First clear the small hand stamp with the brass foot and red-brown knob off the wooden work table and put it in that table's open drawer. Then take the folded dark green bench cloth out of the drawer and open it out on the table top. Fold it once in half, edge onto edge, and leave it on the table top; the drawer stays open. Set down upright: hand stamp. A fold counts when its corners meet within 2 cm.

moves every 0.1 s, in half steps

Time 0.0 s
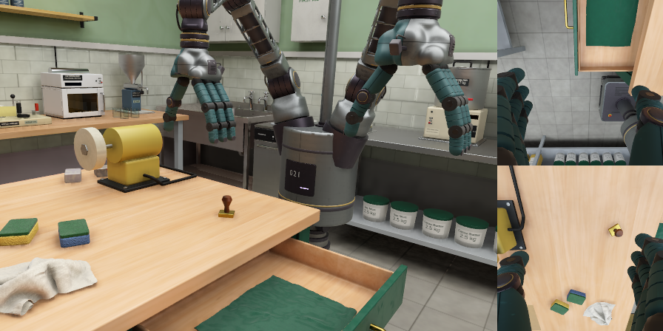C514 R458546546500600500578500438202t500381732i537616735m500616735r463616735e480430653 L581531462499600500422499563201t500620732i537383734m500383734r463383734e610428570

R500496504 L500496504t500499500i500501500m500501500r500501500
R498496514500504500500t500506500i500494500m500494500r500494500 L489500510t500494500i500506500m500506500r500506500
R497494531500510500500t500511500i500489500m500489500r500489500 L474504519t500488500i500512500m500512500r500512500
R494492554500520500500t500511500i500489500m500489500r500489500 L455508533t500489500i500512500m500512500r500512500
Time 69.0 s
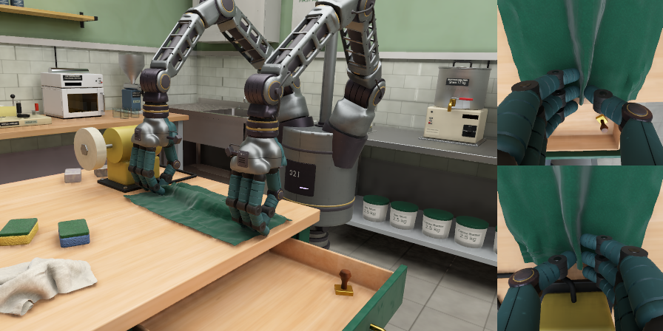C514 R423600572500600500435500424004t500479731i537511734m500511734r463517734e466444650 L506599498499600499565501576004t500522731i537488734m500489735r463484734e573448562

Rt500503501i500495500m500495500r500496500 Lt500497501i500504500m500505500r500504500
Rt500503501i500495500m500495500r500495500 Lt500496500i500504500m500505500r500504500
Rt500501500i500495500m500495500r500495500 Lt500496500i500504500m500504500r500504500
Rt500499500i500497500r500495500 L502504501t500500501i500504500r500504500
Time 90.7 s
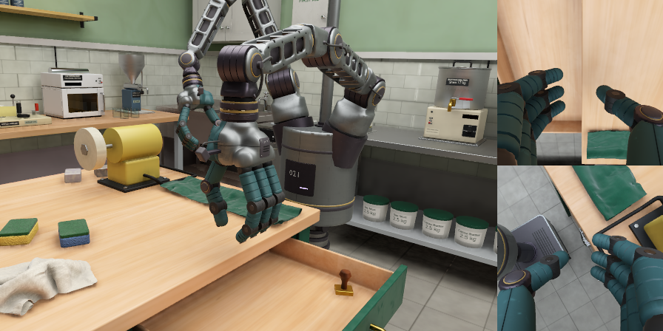C514 R453574641520590461408504461044t500463732i537535734m500535734r463535735e490406713 L493585461500600500422500562063t500547732i537456735m500455735r463456735e551483555

R522488440518472514500
R522488440517472516500
R524488441519472517500
R522488440519474517500
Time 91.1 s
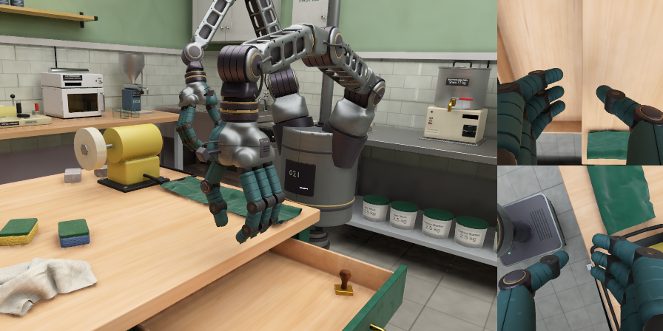C514 R457573629516596478418501443044t500463732i537535734m500535734r463535735e496405699 L493585461500600500422500562063t500547732i537456735m500455735r463456735e551482555

R517492433519474517500
R505498424517472516500e543516377
R488506414516474514500
R466516408513480510500
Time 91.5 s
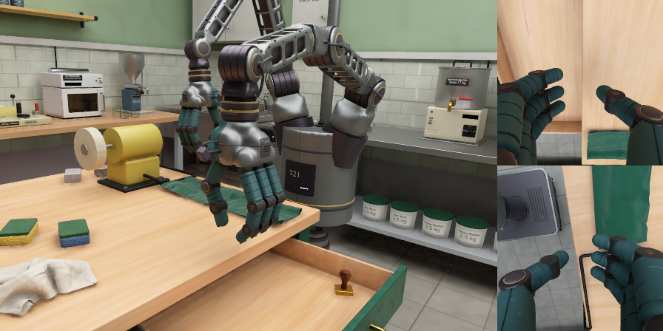C514 R457573614508600494430502429044t500463732i537535734m500535734r463535735e506407676 L493585461500600500422500562063t500547732i537456735m500455735r463456735e551482556

R447524411508488508500
R436530417502494505500
R432530422498496504500
R431528424497496503500 L501494507
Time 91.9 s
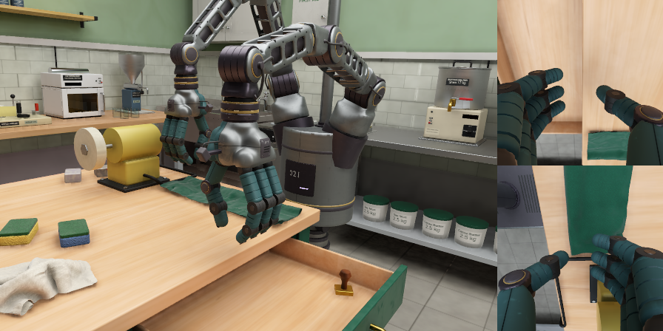C514 R445579595505600502435505424044t500463732i537535734m500535734r463535735e502419653 L493585460500600499422500562063t500547732i537456735m500455735r463456735e551481556

R435526425496496505500e466562428
R437526429498496505500 L502496505
R451520443
R462514461496498505500
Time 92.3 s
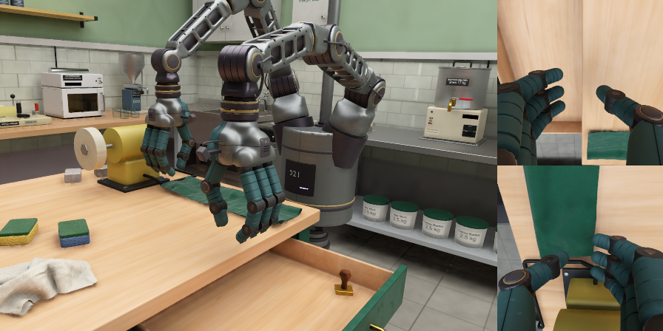C514 R433585580504600504438506422044t500463732i537535734m500535734r463535735e496432639 L492585460500600499422500562063t500547732i537456735m500455735r463456735e551481556

R477506479
hold
hold
hold
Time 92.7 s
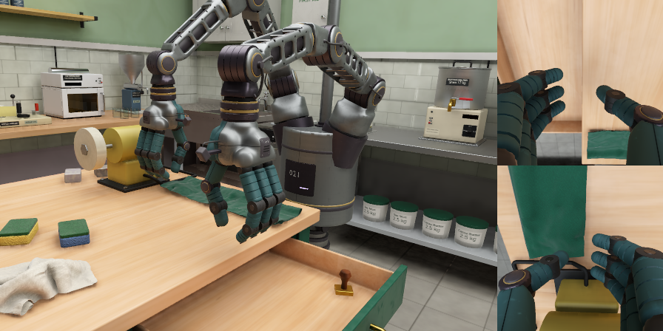C514 R430586577502600503438504422044t500463732i537535734m500535734r463535735e495434638 L493584461500600500422500562063t500547732i537456735m500455735r463456735e551481556

hold
hold
R498496504
R498496505
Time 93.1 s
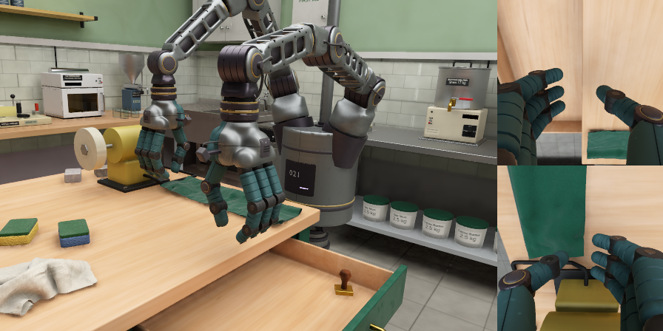C514 R430586577502600502438503422044t500463732i537535734m500535734r463535735e495433638 L493585461500600500422500562063t500547732i537456735m500455735r463456735e551482556

hold
hold
hold
R499512502
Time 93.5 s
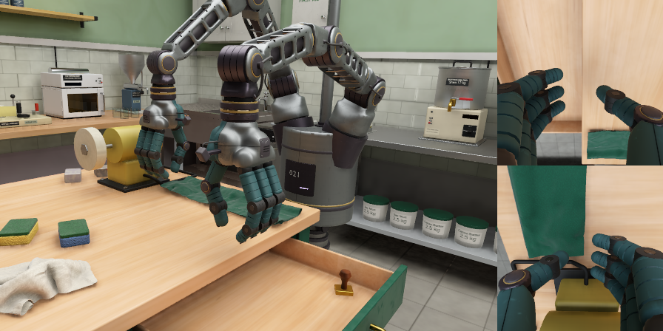C514 R429586577502600502438502422044t500463732i537535734m500535734r463535735e494433638 L493585461500600500422500562063t500547732i537456735m500455735r463456735e551482556

R498530504
R498544504
R498544504
R501538503
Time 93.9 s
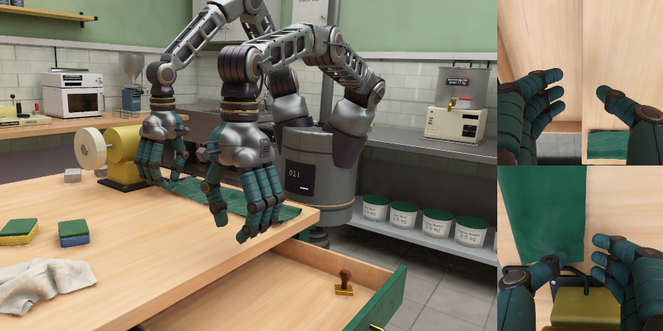C514 R429594577502600502438503422044t500463732i537535734m500535734r463535735e492438635 L493585461500600500422500562063t500547732i537456735m500455735r463456735e551482556

R503528503
R501514503
hold
hold
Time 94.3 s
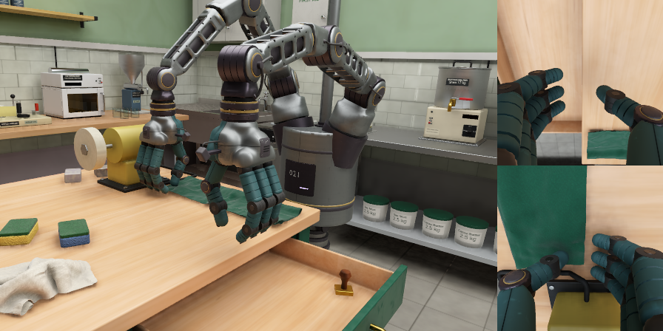C514 R429599577502600502438503422044t500463732i537535734m500535734r463535735e491439634 L493585461500600500422500562063t500547732i537456735m500455735r463456735e551481556

hold
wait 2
R501498503
R503498503
hold
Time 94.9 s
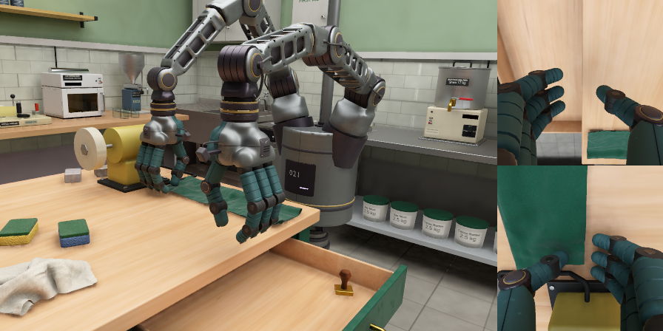C514 R429599578502600502438503422044t500463732i537535734m500535734r463535735e491439634 L493585461500600500422500562063t500547732i537456735m500455735r463456735e551482556

hold
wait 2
R499500502
hold
R501502503
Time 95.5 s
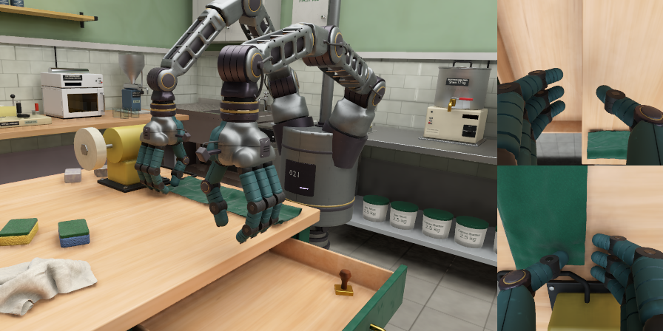C514 R429599578502600502438503422044t500463732i537535734m500535734r463535735e491440634 L493585461500600500422500562063t500547732i537456735m500455735r463456735e551482556

hold
hold
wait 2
R502498501
R502500501
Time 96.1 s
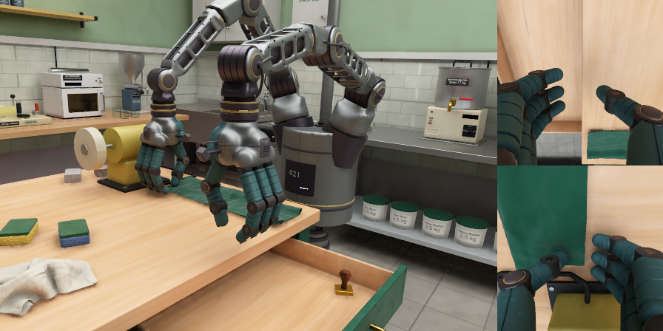C514 R429600578502600502438503422044t500463732i537535734m500535734r463535735e491440634 L493585461500600500422500562063t500547732i537456735m500455735r463456735e551482556

R501502503
Rt500502500i500498500m500498500r500498500
R500500504t500503499i500499500m500499500r500498500
R502500505t500506498i500498499m500498499r500497499
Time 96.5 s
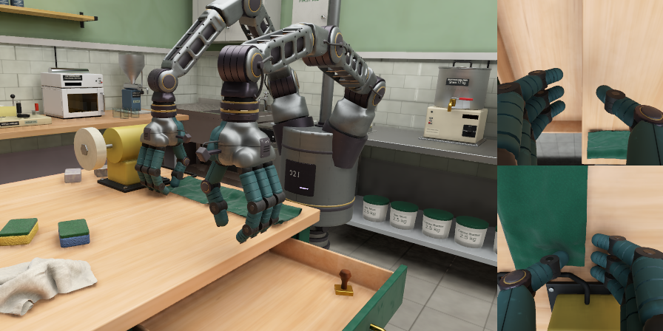C514 R429600577502600502438502422042t500464732i537534734m500534734r463534735e491440634 L493585461500600500422500562063t500547732i537456735m500455735r463456735e551482556

R505500509t500508498i500497499m500497499r500495499
R505500509t500505499i500498500m500498500r500497500
R504498506t500505499i500498500m500498500r500497500
R504498506t500502500r500498500
